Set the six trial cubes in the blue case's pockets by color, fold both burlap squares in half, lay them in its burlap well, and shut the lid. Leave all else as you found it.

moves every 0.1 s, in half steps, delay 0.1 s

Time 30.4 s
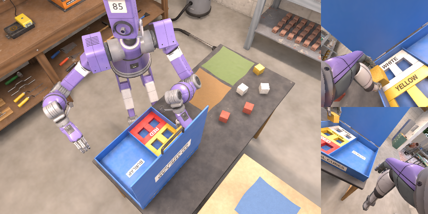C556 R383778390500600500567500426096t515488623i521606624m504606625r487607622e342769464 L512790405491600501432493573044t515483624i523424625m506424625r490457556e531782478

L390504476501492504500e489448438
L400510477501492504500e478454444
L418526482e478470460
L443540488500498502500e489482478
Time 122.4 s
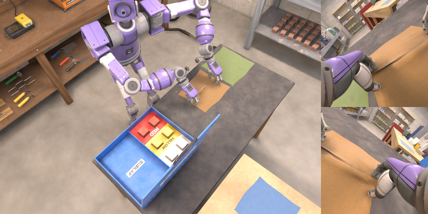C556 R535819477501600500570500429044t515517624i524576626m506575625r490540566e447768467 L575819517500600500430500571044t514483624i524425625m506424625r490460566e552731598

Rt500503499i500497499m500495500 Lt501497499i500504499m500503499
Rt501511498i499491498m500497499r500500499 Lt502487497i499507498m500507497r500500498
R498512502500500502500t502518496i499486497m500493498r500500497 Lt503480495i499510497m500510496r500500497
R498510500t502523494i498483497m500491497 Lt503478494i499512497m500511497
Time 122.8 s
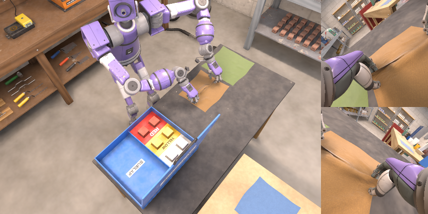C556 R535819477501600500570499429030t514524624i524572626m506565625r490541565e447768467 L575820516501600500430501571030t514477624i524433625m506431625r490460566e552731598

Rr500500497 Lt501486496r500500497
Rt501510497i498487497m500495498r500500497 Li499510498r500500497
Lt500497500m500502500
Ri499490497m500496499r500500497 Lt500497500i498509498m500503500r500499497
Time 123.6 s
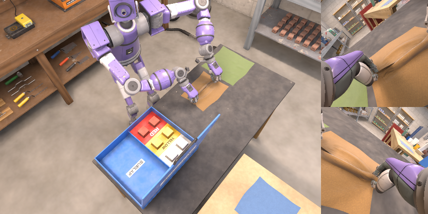C556 R536820477501600499570499429000t517545620i523560624m506556623r490541558e447768467 L575820516501600499430502571000t516456620i523440625m506443623r490459558e553731598

Rm500497500r500501499 Li499510497r500499499
Ri499494499r500501499 Lr500499499
Rt499501500r500501499 L497510508t500498499
R497506504 Lt500498500i499509498
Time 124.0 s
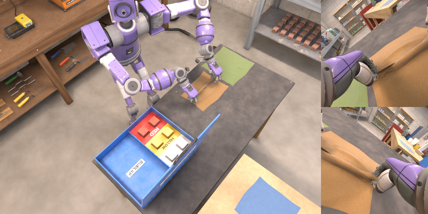C556 R536820477501600499570499429000t517544621i523559625m506555624r490542556e447768467 L575820516501600499430502571000t517456621i523441625m506443623r490457556e553731598

Ri499493498 L499508506
R498504502m500497499 L499506506
L497504506t500497499m500503499
R498502502t500502500 Li498508497m500504499
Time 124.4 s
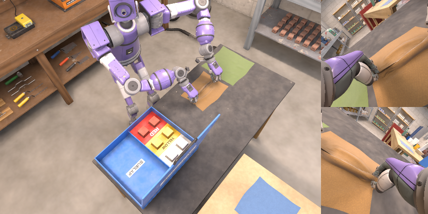C556 R536819477501600500570499429000t517544621i523558625m506555624r490543556e447768467 L576819516501600499430501571000t517457621i524442626m506444623r490457556e552731598

R498500502 L499502504
R498498502
R498498500t500504499 L499500504i499507498
Rm500497499 Lm499503499
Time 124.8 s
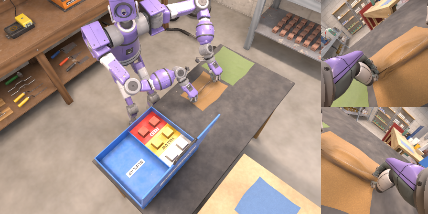C556 R535819477500600500570500429000t517543622i523556624m506554624r490543556e447768467 L575819517500600500430501571000t516457621i523444625m507444624r490457556e552731598

Ri500495499 Lt500496499
hold
Rm500496498 Lt500495499m500503499
R500500500t499505498i499495498 L500500500i499507498
R502498500 L500498500
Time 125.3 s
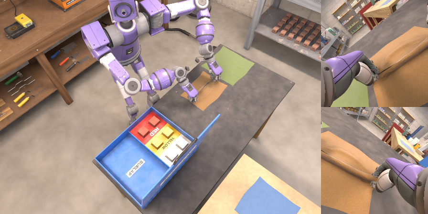C556 R535819477500600500570500429000t517543622i524556625m506554624r490543556e447768467 L575819517500600500430500571000t517458622i524444626m506445624r490457556e552731598

R502494502i499495498 L500494498t500494498m500504498
R502490502 L498490498i498507498
R502486502 L498486498m500504499
R502480502 L498482500
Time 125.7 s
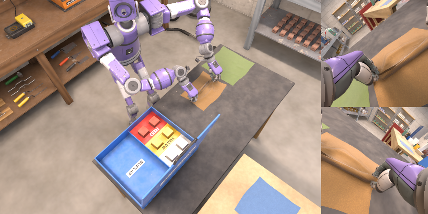C556 R536818477500600500570500429000t517543622i524555625m506554624r490543556e447768467 L575818517500600500430500571000t516458622i524446626m506446624r490457556e552731599

R500474500 L498476500t500493498i499507497
R500470500e506476487 L500470500
R500476500e506474485 L500474500t500492497m499504498
Re505484493
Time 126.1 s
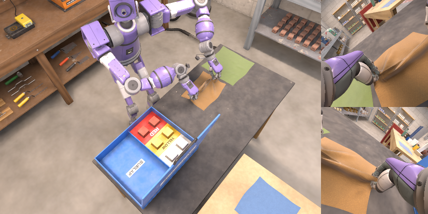C556 R536812477500600500570499429000t517543622i524555625m506554624r490543556e448765465 L575812517500600500430500571000t516458623i524446625m506446624r490457556e551730601

L500498500i498507498
R500500500
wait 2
Lt500493498i498505498m500502499
Lt500503500i500495499m501494500r500501504
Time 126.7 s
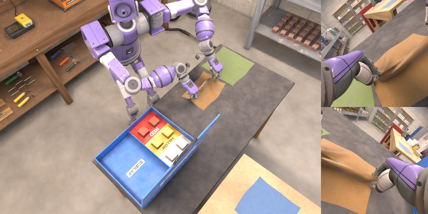C556 R536811477500600500570500429000t517543622i524555625m506554624r490543556e448763464 L575812517500600500430500571000t516459623i524447626m506447624r490457556e551730602

Lt499517501i500485500m501482501r500503507
Lt500524502i500481500m501479501r500503507
Li500482500m500483501r500501506
Li500489500r500500504
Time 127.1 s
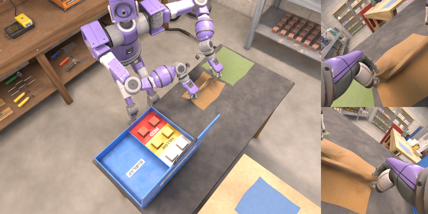C556 R536811477500600500570500429000t517543622i524555625m506554624r490543556e448763464 L575812517500600500430500571024t515472624i524434625m507432625r490460562e551730602

Li500495500
hold
hold
hold
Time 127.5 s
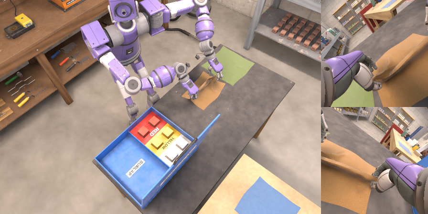C556 R536811477500600500570500429000t517543622i524555625m506554624r490543556e448763464 L575812517500600500430500571044t515483625i524424625m506423625r490460566e551730602

R500506500 L500506500
R498520498 L502520502
R496532497 L504532503
R496528497 L504532503
R498520500 L502530502
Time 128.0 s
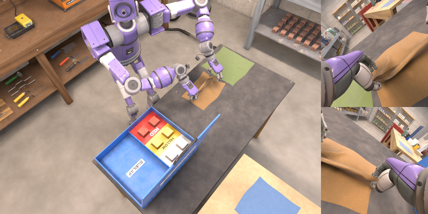C556 R535815477500600500570500429000t517543622i524555625m506554624r490543556e448765465 L575815517500600500430500571044t515483625i524424625m506423625r490460566e551730600

R500514500 L500524500
R500510500 L500520500
R500506500
L500510502
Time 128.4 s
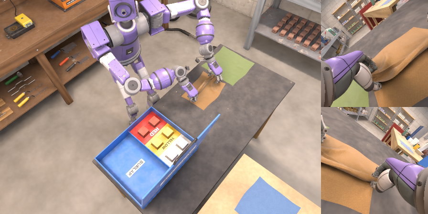C556 R535818477500600500570500429000t517543622i524556625m506554624r490543556e447766465 L575819517500600500430500571044t515483625i524424625m506423625r490460566e552731598

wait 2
Lt501494500i500504500m500504500
Lt500489500i500510500m500510500
Lt501487500i500512500m500512500
Lt501499500i500513500m500512500
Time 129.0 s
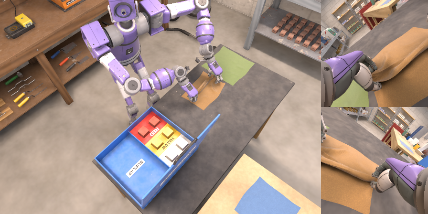C556 R535818477501600500570500429000t517543622i524556625m506554624r490543556e447766465 L575819517500600500430500571041t514483625i524426626m506426625r490460566e552731598

Lt502490498i499504499m500502499
L504512501t502480496i499506498m500504498r500499498
Lt503471494i498508497m500506497r500500497
Lt503472494r500500497
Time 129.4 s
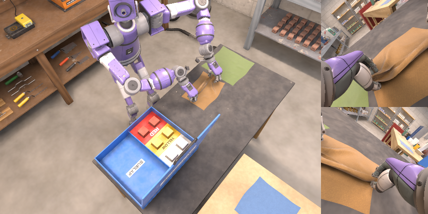C556 R535818477501600500570500429000t517543622i524556625m506554624r490543556e447766465 L575819517500600500430500571031t514481625i523435625m506436624r490460565e552731598

Lr500500497
Lt502484495i500504499m500504499r500500497
hold
Lt501492497i500502500r500499497
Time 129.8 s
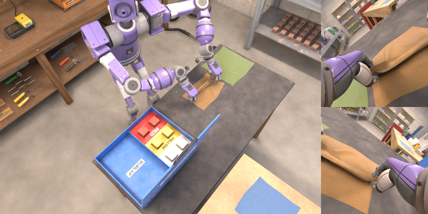C556 R535818477500600500570500429000t517543622i524555625m506554624r490543556e447766465 L575820517500600500430500571001t516460621i522445622m506443622r490460561e552731598

Lt501491497i500503500m500503499
Lt501493498i500502500m500502500r500499497
hold
Lt500494498i500502500m499503500r500499498
